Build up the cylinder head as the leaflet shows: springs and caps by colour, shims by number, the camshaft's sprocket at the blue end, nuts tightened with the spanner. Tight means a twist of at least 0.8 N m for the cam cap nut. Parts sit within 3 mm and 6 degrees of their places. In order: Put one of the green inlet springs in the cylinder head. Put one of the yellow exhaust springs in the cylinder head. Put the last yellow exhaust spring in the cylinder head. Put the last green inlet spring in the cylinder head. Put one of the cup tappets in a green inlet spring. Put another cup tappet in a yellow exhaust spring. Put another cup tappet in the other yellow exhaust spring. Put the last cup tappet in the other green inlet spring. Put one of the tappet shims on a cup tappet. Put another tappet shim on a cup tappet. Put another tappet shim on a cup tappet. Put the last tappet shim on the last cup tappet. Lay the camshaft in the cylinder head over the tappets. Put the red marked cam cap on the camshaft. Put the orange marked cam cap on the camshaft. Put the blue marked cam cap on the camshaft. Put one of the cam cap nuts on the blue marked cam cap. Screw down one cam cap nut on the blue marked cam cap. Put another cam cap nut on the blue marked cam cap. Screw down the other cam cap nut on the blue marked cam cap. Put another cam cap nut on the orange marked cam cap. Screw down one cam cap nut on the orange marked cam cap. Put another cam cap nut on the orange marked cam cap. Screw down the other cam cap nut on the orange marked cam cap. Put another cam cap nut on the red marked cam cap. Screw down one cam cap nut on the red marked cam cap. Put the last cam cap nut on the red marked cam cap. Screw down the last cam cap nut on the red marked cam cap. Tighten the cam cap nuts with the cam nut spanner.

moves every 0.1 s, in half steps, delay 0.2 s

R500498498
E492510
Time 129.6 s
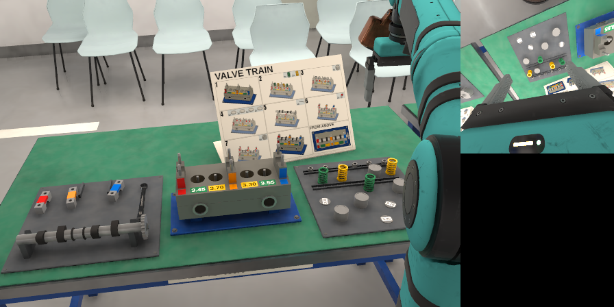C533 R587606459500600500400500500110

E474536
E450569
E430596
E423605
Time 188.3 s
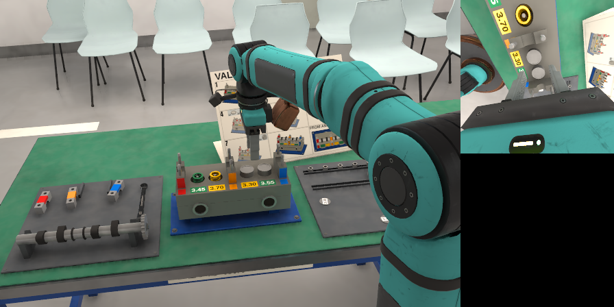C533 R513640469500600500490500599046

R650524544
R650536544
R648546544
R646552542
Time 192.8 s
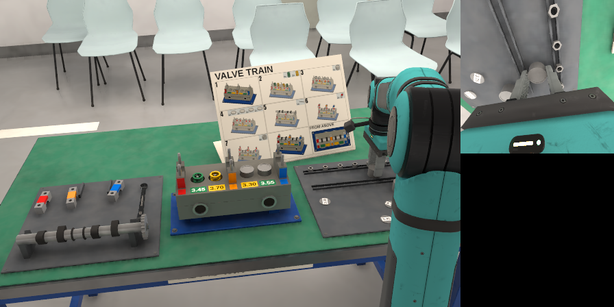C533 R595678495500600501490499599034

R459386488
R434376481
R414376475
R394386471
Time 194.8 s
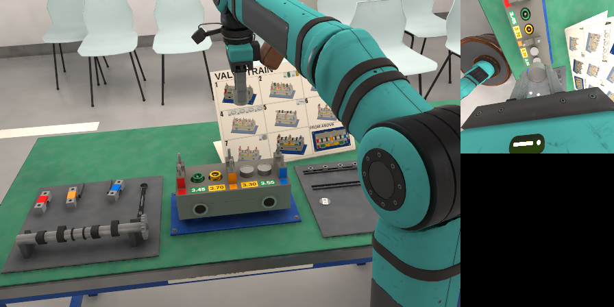C533 R497604468501600501490499599034

R447614484
R467642490
R481650492
R490642495
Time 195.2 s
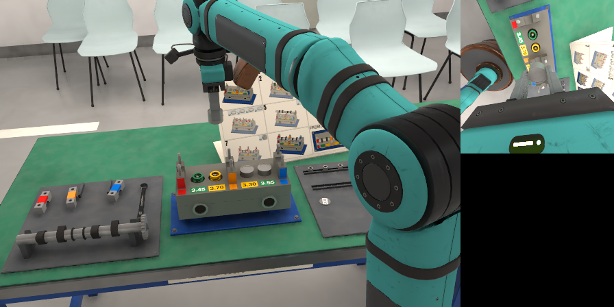C533 R486622465500600500490500599034

R496626496
R500592498
R500560496500500500500
R500528496
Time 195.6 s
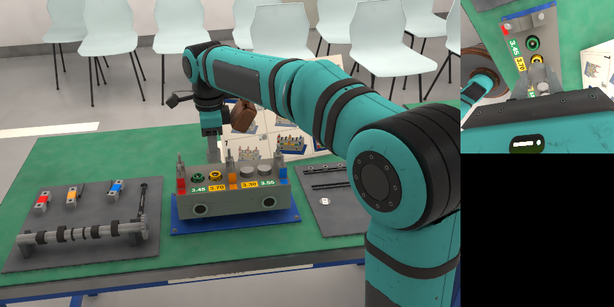C533 R484646465500600500490500599034

hold
R502500498
hold
hold
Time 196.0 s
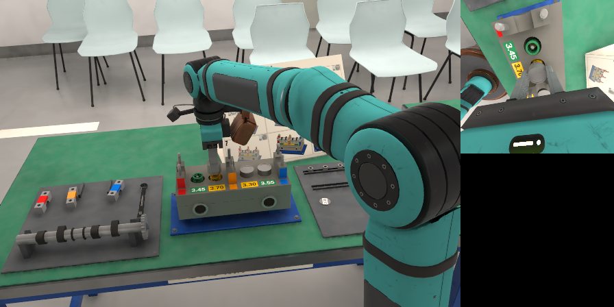C533 R484650465500600500490500599034

hold
hold
R504496498
hold
R504496498
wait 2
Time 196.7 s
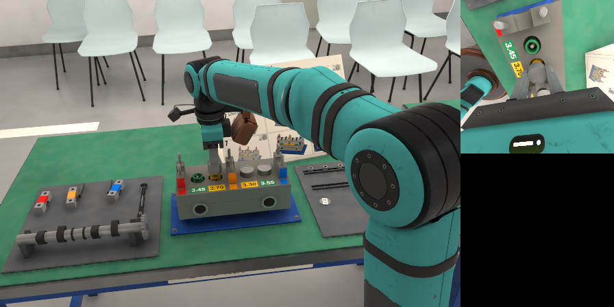C533 R485650465500600500490500599034

R502504498
R502514498
R500520498
R500520498
R500518498
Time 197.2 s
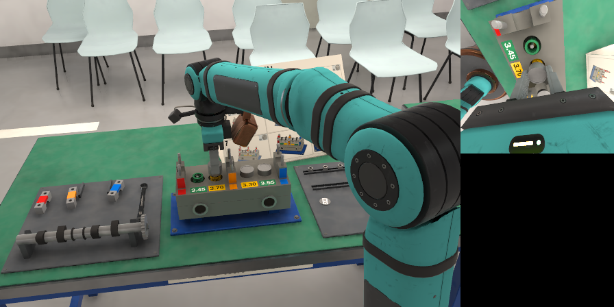C533 R485652465500600500490500599034

R502518498
R502518498
R502516498
hold
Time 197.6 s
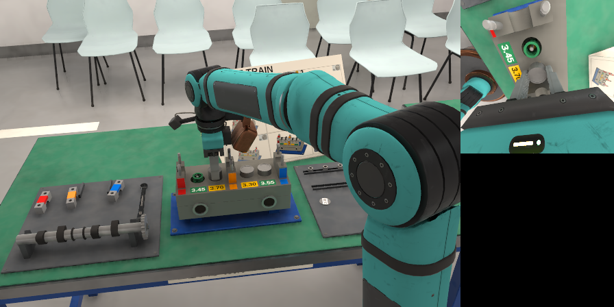C533 R485656465500600500490500599034

hold
R502498498
hold
hold
R502498498500500500512
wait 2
